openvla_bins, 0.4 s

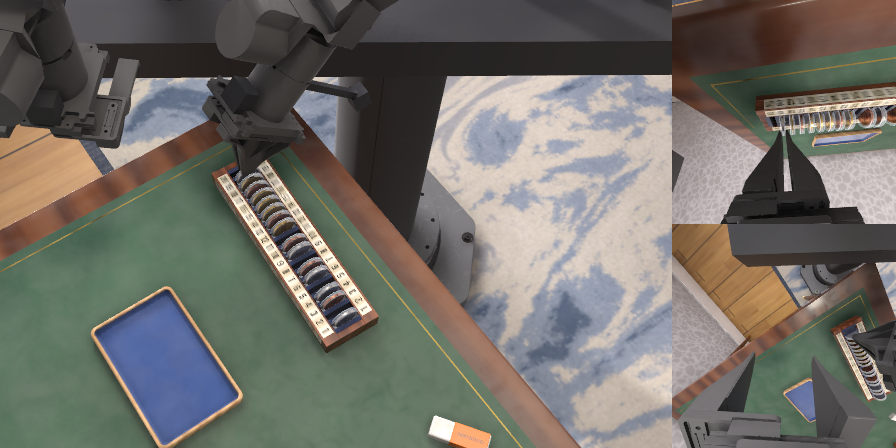R -260 -131 876, -4 48 88, 100 10 -1, 75. L -103 -69 971, -56 68 48, 54 74 -41, 5. Camera 858, 3 -50 -87

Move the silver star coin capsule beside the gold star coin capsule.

128 128 128 128 128 128 255 128 127 128 128 128 129 67
